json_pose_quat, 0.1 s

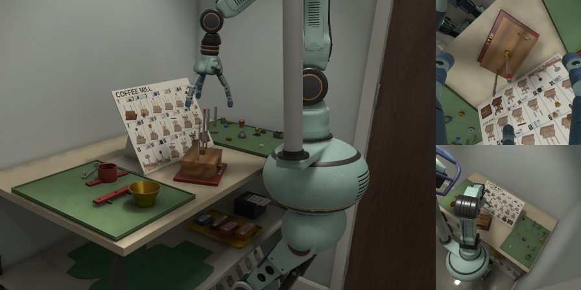R 258 151 259, 2 3 -100, 91 40 3, 142, tips 0 -82 147, 71 41 147, -71 41 147. Base. Camera -533 1267 563, 52 -79 -32, -82 -56 6
{"arm": {"position": [0.258, 0.151, 0.259], "rotation": [0.002, 0.546, 0.837, 0.018], "gripper": 0.142, "thumb": [0.000, -0.082, 0.147], "index": [0.071, 0.041, 0.147], "middle": [-0.071, 0.041, 0.147]}, "base": [0.000, 0.000, 0.000]}

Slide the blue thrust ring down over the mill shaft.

{"arm": {"position": [0.261, 0.127, 0.270], "rotation": [0.002, 0.543, 0.840, 0.018], "gripper": 0.123, "thumb": [0.000, -0.069, 0.147], "index": [0.061, 0.035, 0.147], "middle": [-0.061, 0.035, 0.147]}}
